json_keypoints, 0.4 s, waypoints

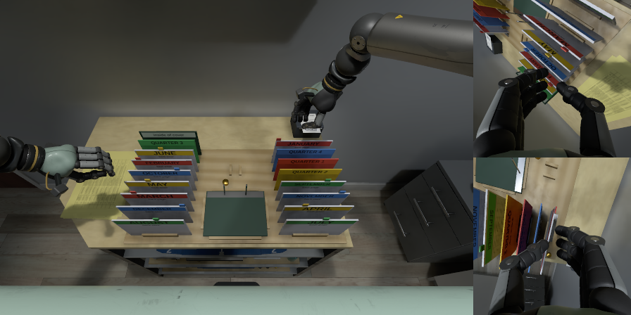R 643 -219 260, 3 27 -96, 95 30 11, 11, tips 0 -14 143, 23 14 146, 0 14 146, -23 14 146. L 455 372 262, 31 -50 -81, -32 74 -59, 14, tips 0 16 144, 23 -15 146, 0 -15 146, -23 -15 146. Base. Head 0 55. Camera 127 2 794, 57 0 -82, 0 -100 0
{"right": {"points": [640.4, -251.8, 374.9, 628.9, -223.4, 257.8, 658.1, -214.3, 261.2], "thumb": [0.0, -14.5, 143.1], "index": [23.0, 14.1, 146.2], "middle": [0.0, 14.1, 146.2], "ring": [-23.0, 14.1, 146.2]}, "left": {"points": [417.2, 432.8, 358.5, 449.3, 384.9, 252.0, 459.9, 360.0, 271.7], "thumb": [0.0, 16.2, 144.0], "index": [23.0, -15.0, 146.3], "middle": [0.0, -15.0, 146.3], "ring": [-23.0, -15.0, 146.3]}, "base": [0.0, 0.0, 0.000], "head": [0.001, 0.959]}

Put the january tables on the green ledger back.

{"right": {"points": [639.5, -285.1, 346.5, 630.4, -252.8, 229.9, 666.7, -248.7, 233.9], "thumb": [0.0, -18.2, 144.7], "index": [23.0, 16.7, 146.8], "middle": [0.0, 16.7, 146.8], "ring": [-23.0, 16.7, 146.7]}, "left": {"points": [473.7, 379.5, 335.1, 494.2, 335.2, 224.1, 521.8, 320.3, 240.8], "thumb": [0.0, 17.8, 144.4], "index": [23.0, -16.0, 146.5], "middle": [0.0, -15.9, 146.5], "ring": [-23.0, -15.9, 146.5]}, "base": [-0.1, -0.1, 0.000]}
